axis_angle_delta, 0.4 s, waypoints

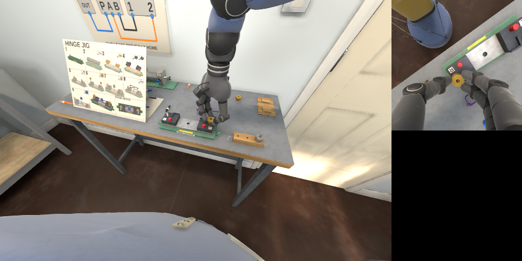R 495 111 80, 0 1 -100, 52 85 1, 19, tips 0 -22 176, 15 19 177, -15 20 178. Base. Camera 128 27 426, 61 25 -75, 38 -93 0

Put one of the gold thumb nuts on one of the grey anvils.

position: -0.1 0.1 0.1; rotation: 0.01 0.00 -1.00 12.7; gripper: 1.7; thumb: 0.0 -0.1 0.0; index: 0.0 0.1 0.0; middle: 0.0 0.1 0.0
base: 0.0 0.0 0.0
